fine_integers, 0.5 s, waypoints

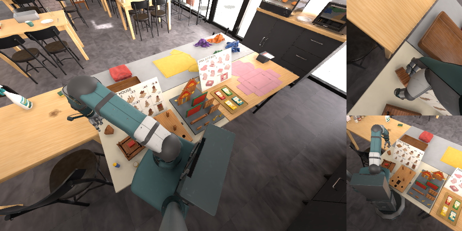R 605 32 112, -49 36 -79, 63 -48 -61, 39, tips 15 22 124, 24 75 96, 5 78 102. Base. Head -63 58. Camera -28 112 864, 24 -47 -85, -89 -46 0
60453,3162,11168,-22625,-11347,3943,3905,1543,2238,12428,2359,7502,9562,450,7785,10192,0,0,0,-10919,10122

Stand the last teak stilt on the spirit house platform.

66876,-9604,11006,-18641,-18282,6145,3944,1478,2160,12410,2357,7510,9560,451,7793,10189,13,0,-4,-10890,10126
